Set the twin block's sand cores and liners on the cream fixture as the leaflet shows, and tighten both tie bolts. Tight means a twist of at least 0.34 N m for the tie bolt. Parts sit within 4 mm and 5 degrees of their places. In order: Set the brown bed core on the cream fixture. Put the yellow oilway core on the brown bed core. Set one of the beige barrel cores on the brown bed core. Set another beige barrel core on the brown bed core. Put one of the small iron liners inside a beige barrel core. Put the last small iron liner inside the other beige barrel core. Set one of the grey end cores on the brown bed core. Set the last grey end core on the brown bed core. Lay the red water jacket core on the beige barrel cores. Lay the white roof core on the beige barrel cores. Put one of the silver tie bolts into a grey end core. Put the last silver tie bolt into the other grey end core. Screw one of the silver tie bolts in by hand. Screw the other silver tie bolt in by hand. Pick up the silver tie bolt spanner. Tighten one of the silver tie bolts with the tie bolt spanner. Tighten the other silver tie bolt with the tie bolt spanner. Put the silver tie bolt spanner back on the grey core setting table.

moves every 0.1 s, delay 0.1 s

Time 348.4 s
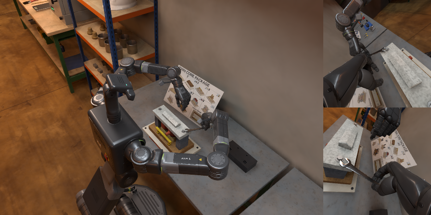C543 R562777506498600503476496597007t516534625i524556626m507556626r490543556l478542551e558728405 L528764535500600499444501583013t515473625i515433626m506456574r490460566l479461559e446724585

R493498500
R492498500
R493498500
R493499500
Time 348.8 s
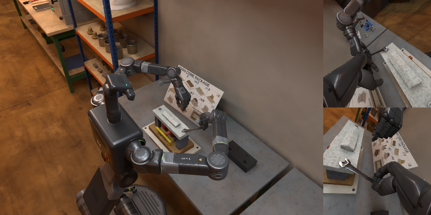C543 R560777506498600503476496597007t516534625i524556625m507556626r490543556l478542551e558728405 L528764535500600499444501583013t515473625i515433626m506456574r490460566l479461559e446724585

R493499500
R494499500
hold
hold
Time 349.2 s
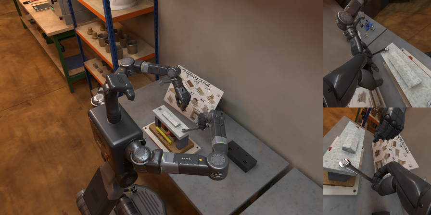C543 R558777506498600503476496597007t516534625i524556625m507556626r490543556l478542551e558728405 L528764535500600499444501583013t515473625i515433626m506456574r490460566l479461559e446724585

R499498495500504500500
R499498491500508500500e497493488
R499498489500510500500
R499499489500510500500
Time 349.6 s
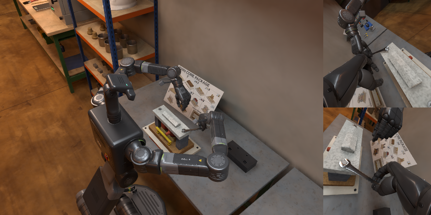C543 R558777504499600504483496599007t516534625i524556625m507556626r490543556l478542551e557726402 L528764535500600499444501583013t515473625i515433626m506456574r490460566l479461559e446724585

R499499489500511500500
R498499490500510500500
R498498494500506500500
hold
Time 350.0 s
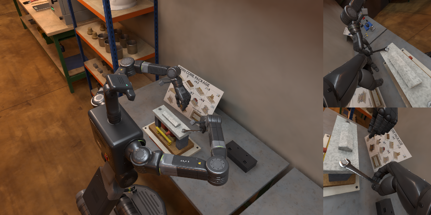C543 R559777500499600504497496600007t516534625i524556625m507556626r490543556l478542551e556725397 L528764535500600499444501583013t515473625i515433626m506456574r490460566l479461559e446724585

hold
hold
R498499496500504500500
R497499492500508500500
R497499490500509500500
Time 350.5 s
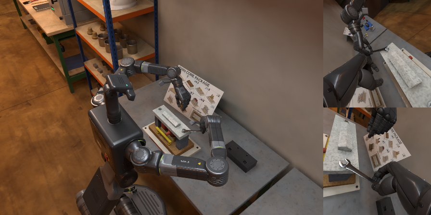C543 R559777499499600504500496600007t516534625i524556625m507556626r490543556l478542551e555724396 L528764535500600499444501583013t515473625i515433626m506456574r490460566l479461559e446724585

R497499490500509501500
R497499491500510501500
R496499491500509500500
R496498495500506500500
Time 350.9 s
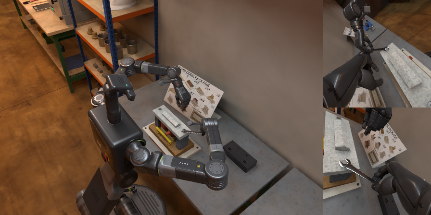C543 R559777495499600504514496599007t516534625i524556625m507556626r490543556l478542551e554724391 L528764534500600499444500583013t515473625i515433626m506456574r490460566l479461559e446724585

R497499498
hold
hold
hold
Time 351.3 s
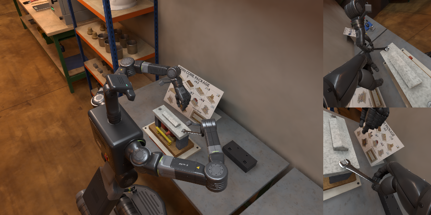C543 R558777494500600505519496598007t516534625i524556625m507556626r490543556l478542551e553724390 L528764535500600499444500583013t515473625i515433626m506456574r490460566l479461559e446725585

R497499496499503500500e499496499
R496499493499507500500e498496495
R495498491500510500500e497498494
R494499491500510500500e497500493
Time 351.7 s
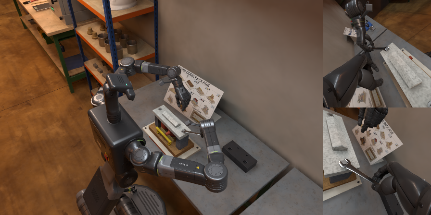C543 R558777492500600504526496597007t516534625i524556625m507556626r490543556l478542551e553723389 L528764535500600499444501583013t515473625i515433626m506456574r490460566l479461559e446724585

R494499491500510500500e497500493
R494498492500509500500e497498493
R495499495
R497499498500502500500
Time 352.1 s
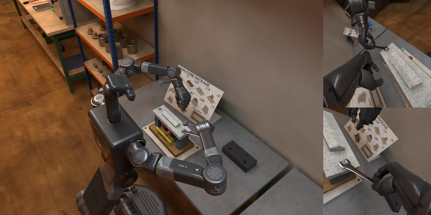C543 R557777488501600504538496592007t516534625i524556625m507556626r490543556l478542551e551722385 L528764534500600500444500583013t515473625i515433626m506456574r490460566l479461559e446724585

hold
Ri497488496
hold
R496499498499502500500
R495499495500506500500
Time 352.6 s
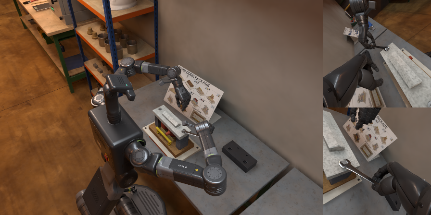C543 R557777488501600504539496592007t516534624i524556626m507556626r490543556l478542551e551722385 L528764535500600499444500583013t515473625i515433626m506456574r490460566l479461559e446725585

R494499493500508500500
R493499492500509500500
R492499492500510500500
R492499492500510500500
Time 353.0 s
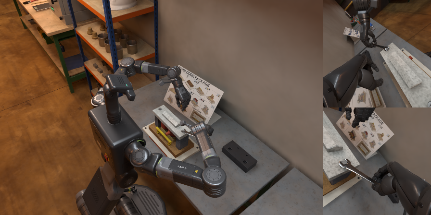C543 R555777485502600504550496587007t516534624i524556626m507556626r490543556l478542551e550722383 L528764534500600499444500583013t515473625i515433626m506456574r490460566l479461559e446725585

R493499494500508500500
hold
hold
hold
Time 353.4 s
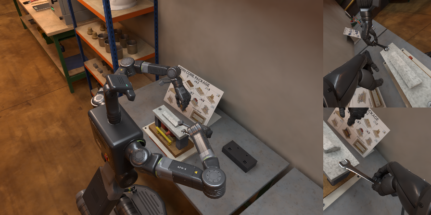C543 R554777483502600504557495582007t516534624i524556626m507557626r490543556l478542551e550723382 L528764534500600499444500583013t515473625i515433626m506456574r490460566l479461559e446725585

R498499501499499501500
R499499502499497501500
R499498503500497500500
R499498503500497500500
hold
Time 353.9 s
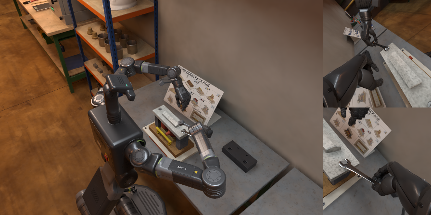C543 R554777483501600504555496583007t516534624i524556626m507556626r490543556l478542551e550723383 L528764534500600500444500583013t515473625i515433626m506456574r490460566l479461559e446725585

R498499502
hold
hold
R498499501
R496499499500502500500
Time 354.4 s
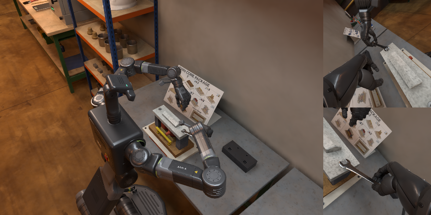C543 R554777484501600504554496584007t516534624i524556626m507556626r490543556l478542551e550723383 L528764534500600500444500583013t515473625i515433626m506456574r490460566l479461559e446725585

R494499496500506500500
R492499493500510500500
R491499492500511500500
R491499493500509500500
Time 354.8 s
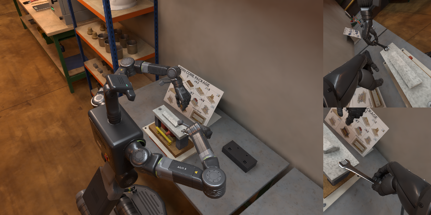C543 R553777482502600504562496578007t516534624i524556626m507557626r490543556l478542551e550723382 L528764535500600499444500583013t515473625i515433626m506456574r490460566l479461559e446725585

hold
hold
hold
R493499497499505500500
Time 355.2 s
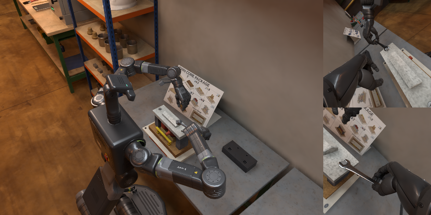C543 R552777480502600504566495575007t515535624i524557626m507557626r490543556l478542551e550723382 L528764534500600500444500583013t515473625i515433626m506456574r490460566l479461559e446725585

R490499493500510500500
R487499491500513500500e502496504
R487499492500513501500e502493507
R490499495499508500500t506524490i497486494m498487494
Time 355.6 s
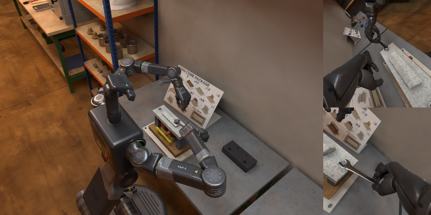C543 R549777478503600504576495565007t515535624i524557626m507557626r490543556l478542551e550722383 L528764534500600499444500583013t515473625i515433626m506456574r490460566l479461559e446724585

R494499498499503500500
R496499500
hold
hold
R493499498500504501500
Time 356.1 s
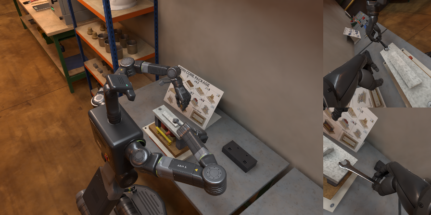C543 R548777477503600503579495561007t516535624i524557626m506557626r490543556l478542551e551721384 L528764534500600499444500583013t515473625i515433626m506456574r490460566l479461559e446725585

R490499496500507501500
R488499495499509501500
R488499496499509500500
R491499497500506500500
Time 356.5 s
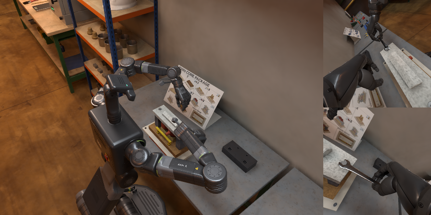C543 R546777475503600503585496552007t516535624i524557626m506558626r490543556l478542551e551720386 L528764534500600500444500583013t515473625i515433626m506456574r490460566l479461559e446725585

R494500499
hold
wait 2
R498499501499498500500t504523491m499486493
R500499503499496500500
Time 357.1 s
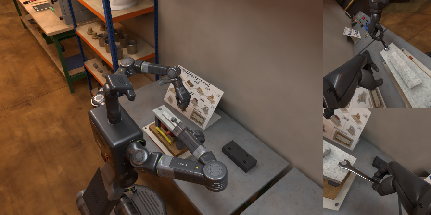C543 R545777474503600504587495549007t516535624i525557626m506558626r490543556l478542551e552720388 L528764534500600500445500583013t515473625i515433626m506456574r490460566l479461559e446725585

R501499503500495501500
R502499503500494501500
R501499503500496500500
hold
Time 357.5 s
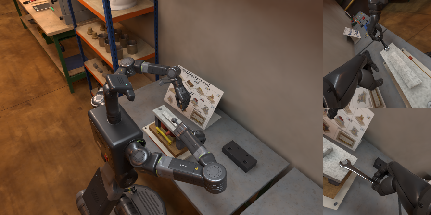C543 R546777475503600503584496555007t516534624i524557626m506557626r490543556l478542551e551721386 L528764534500600500444500583013t515473625i515433626m506456574r490460566l479461559e446725585

hold
hold
hold
R499499499501500501500
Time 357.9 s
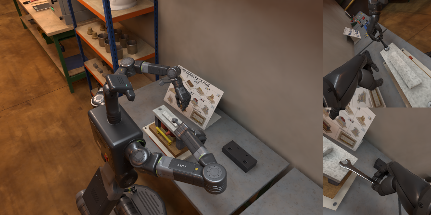C543 R546778475503600503583496556007t516534624i524556626m506556626r490543556l478542551e551721386 L528764534500600499444500583013t515473625i515433626m506456574r490460566l479461559e446725585

R501500498501499502500
R503500495501499502500
R504500492501500502500
R503500489
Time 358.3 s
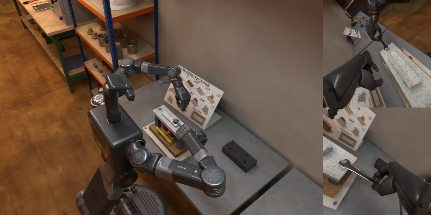C543 R547778474500600504582497557007t516534624i524556626m506556626r490543556l478542551e550722383 L528764535500600499444501583013t515473625i515433626m506456574r490460566l479461559e446725585

R503499488
hold
R500499498t502524490m500489494
R499499500
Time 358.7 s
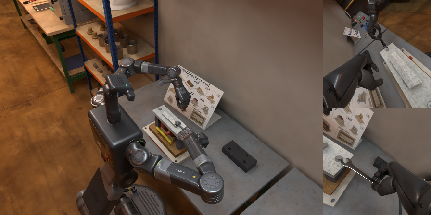C543 R548778471499600505582498556007t517534625i524557626m506556626r490543556l478542551e547724377 L528764534500600500444500583013t515473625i515433626m506456574r490460566l479461559e446725585

hold
hold
R499492500
R499485500
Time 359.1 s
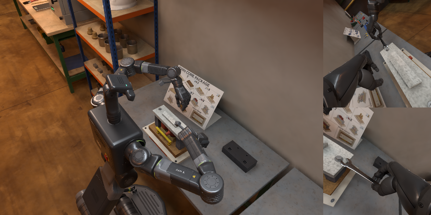C543 R548778471499600505583498556007t517534624i524556626m507556625r490543556l478542551e547724377 L528764535500600499444501583013t515473625i515433626m506456574r490460566l479461559e446725585

R501482501500498500500
R503483503500495500500m498490496
R506484505500492500500
R509484507501491500500
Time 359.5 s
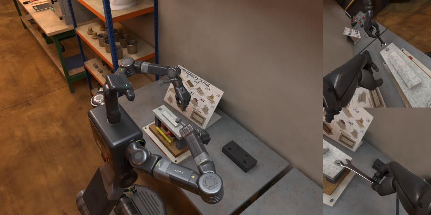C543 R550771471499600504580498560007t517534624i524557626m506556626r490543556l478542551e547722376 L528764535500600499444501583013t515473625i515433626m506456574r490460566l479461559e446725585

R510484507501490500500e497495497
R510485507500490500500
R508487506500491499500
R506490505501492499500t501524490m500489494
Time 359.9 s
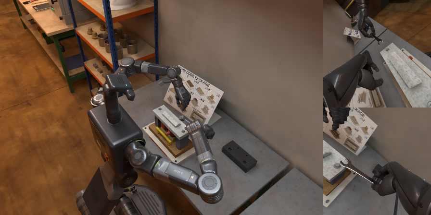C543 R554766474499600505570498571007t516534624i524557626m506556626r490543556l478542551e546720375 L528764534500600499444500583013t515473625i515433626m506456574r490460566l479461559e446724585

R503493503
hold
hold
hold
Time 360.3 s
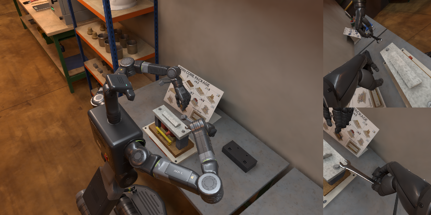C543 R556764475499600505566497575007t516534624i524556626m507556626r490543556l478542551e546720375 L528764534500600499444500583013t515473625i515433626m506456574r490460566l479461559e446724585

hold
hold
R498500500
hold
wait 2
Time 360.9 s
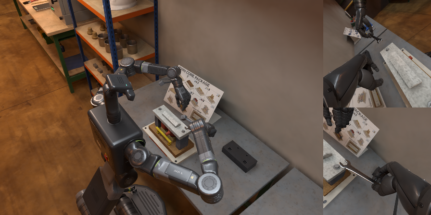C543 R556764475499600505566497575007t516534624i524556626m507556626r490543556l478542551e546720375 L528764535500600499444500583013t515473625i515433626m506456574r490460566l479461559e446724585

R498498500499500500500 B500504500
B500514500
B500529500
R496498505500500500500 B500542500
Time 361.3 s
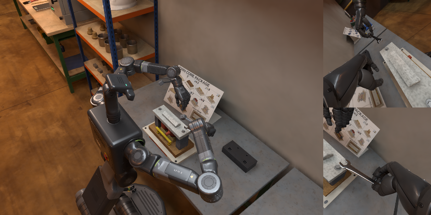C543 R554764477499600505567497575007t516534624i524556626m507556626r490543556l478542551e544720378 L526764536500600500445500583013t515473625i515433626m506456574r490460566l479461559e444724588

R494497507 B501549501
B501553501
B500551500
B500543500
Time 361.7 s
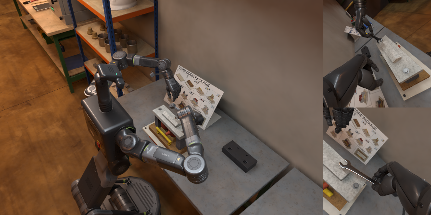C543 R540764499499600504566497575007t516534624i524556626m507556626r490543556l478542551e534720396 L513764558500600499444501583013t515473625i515433626m506456574r490460566l479461559e432725605

B500532501
B500518501
hold
hold
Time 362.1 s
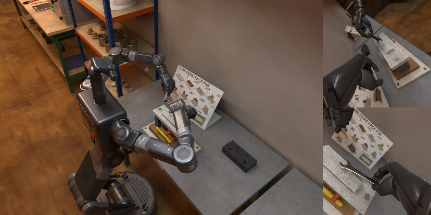C543 R534764508499600504566497575007t516534624i524556626m507556626r490543556l478542551e525721407 L506764567500600499444501583013t515473625i515433626m506456574r490460566l479461559e425724617

hold
hold
hold
hold
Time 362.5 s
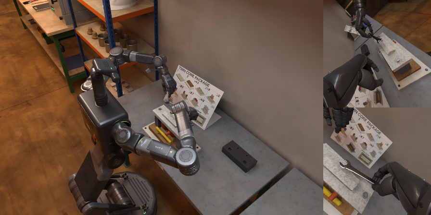C543 R535764506498600505566497575007t516534624i524556626m507556626r490543556l478542551e525720407 L507764565500600500444500583013t515473625i515433626m506456574r490460566l479461559e425724616

hold
hold
hold
R499494501500496500500 L495492502500498500500
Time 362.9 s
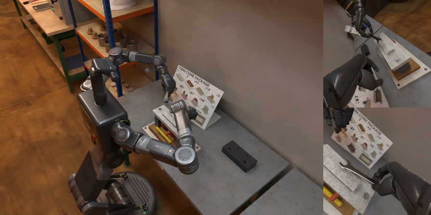C543 R534764507499600505566497575007t516534624i524556626m507556626r490543556l478542551e525720407 L507764566500600499444501583013t515473625i515433626m506456574r490460566l479461559e424724617

R497489504500492500500 L488485506500496500500
R495487508500488500500 L474487513500494500500
R494490513500485500500t501524491m499490496 L461495518500492500500
R493493518500483499500 L451499520500490500500
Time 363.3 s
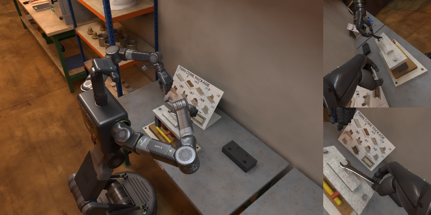C543 R534761509498600504556498583007t516534624i524556626m507556626r490543556l478542551e525720407 L500760569500600500439500579013t515473625i515433626m506456574r490460566l479461559e419723618

R491495521501481499500 L448499518500489500500e442500509
R491498523501480500500 L446498517500489500500e438501505
R491499523500481500500m498488494 L447498516500490501500e439505501
R491499523500481500500 L452498513500491501500e445507497
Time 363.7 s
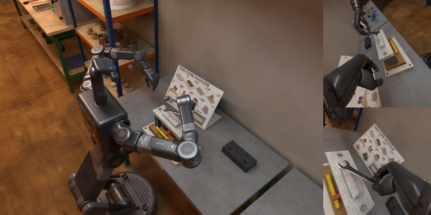C543 R531759518497600504531497595007t515534624i524556626m507557626r490543556l478542551e528719413 L478760577501600500427501568013t515473625i515433626m506456574r490460566l479461559e394724623

R491500523501480500500 L458500510500492501500e452507494
R491500523501480500500 L471506506500493501500
R491500523501481500500 L485512503500495501500
R491500523500481500500 L495510501500497501500
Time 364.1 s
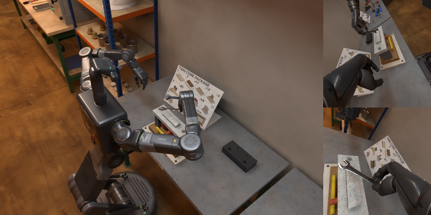C543 R527759528497600503503497600007t515534624i524556626m506557626r490543556l478542551e532718423 L463762581500600500420500560013t515473625i515433626m506456574r490460566l479461559e374727621

R492500522500481499500
R491500522501480500500e507503530
R490500522501480500500e505501530 L500499499
R490500522501480500500e505505532
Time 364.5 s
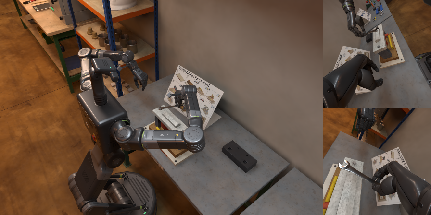C543 R523760538496600503475496597007t515534624i524556626m506557626r490543556l478542551e536719435 L463764581500600500419500558013t515473625i515433626m506456574r490460566l479461559e372728620

R490500522500481500500e504506532
R490499523501481500500
R490501522501481499500
R489501522501480500500
